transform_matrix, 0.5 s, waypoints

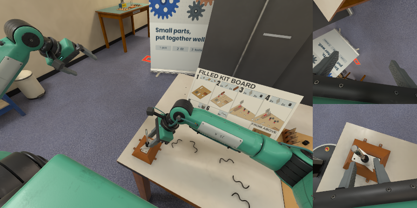R 407 188 859, -25 47 -85, 88 47 -1, 37. L 490 550 1095, 65 -6 -76, -53 67 -51, 110. Base. Camera 129 37 1385, 65 30 -70, 42 -91 0
right matrix: -0.397 0.882 -0.255 0.407 0.748 0.471 0.467 0.188 0.532 -0.005 -0.847 0.859; gripper: 0.037
left matrix: -0.541 -0.535 0.649 0.490 -0.738 0.672 -0.061 0.550 -0.403 -0.512 -0.758 1.095; gripper: 0.110
base: 0.000 0.000 0.000

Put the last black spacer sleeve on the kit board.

right matrix: -0.397 0.882 -0.253 0.400 0.748 0.471 0.467 0.201 0.532 -0.004 -0.847 0.835
